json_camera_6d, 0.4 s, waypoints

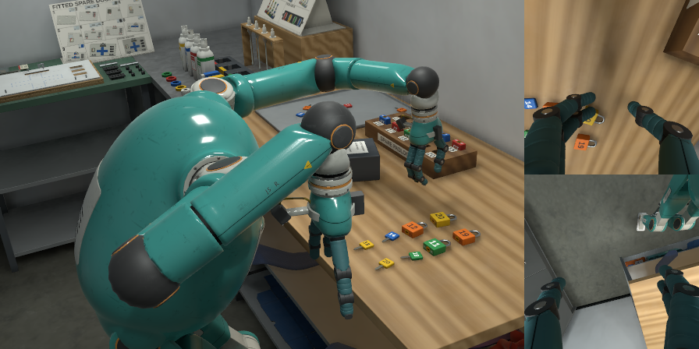R 104 149 949, 8 89 45, -15 -43 89, 126, tips 0 -75 146, 12 74 147, -12 74 147. L 403 -5 1564, 18 86 48, 78 -42 45, 45, tips 0 31 146, 12 -30 147, -12 -30 147. Base. Camera 818, -8 -89 -45
{"right": {"position": [0.104, 0.149, 0.949], "rotation": [-0.986, 0.136, -0.101, -0.150, -0.432, 0.889], "gripper": 0.126, "thumb": [0.000, -0.075, 0.146], "index": [0.012, 0.074, 0.147], "middle": [-0.012, 0.074, 0.147]}, "left": {"position": [0.403, -0.005, 1.564], "rotation": [-0.592, -0.292, 0.752, 0.785, -0.422, 0.454], "gripper": 0.045, "thumb": [0.000, 0.031, 0.146], "index": [0.012, -0.030, 0.147], "middle": [-0.012, -0.030, 0.147]}, "base": [0.000, 0.000, 0.000]}

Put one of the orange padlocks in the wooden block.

{"right": {"position": [0.104, 0.149, 0.949], "rotation": [-0.986, 0.136, -0.100, -0.150, -0.432, 0.889], "gripper": 0.126, "thumb": [0.000, -0.075, 0.146], "index": [0.012, 0.074, 0.147], "middle": [-0.012, 0.074, 0.147]}, "left": {"position": [0.359, 0.032, 1.499], "rotation": [-0.979, -0.076, 0.191, 0.205, -0.397, 0.894], "gripper": 0.045, "thumb": [0.000, 0.032, 0.146], "index": [0.012, -0.030, 0.147], "middle": [-0.012, -0.031, 0.147]}, "base": [0.000, 0.000, 0.000]}
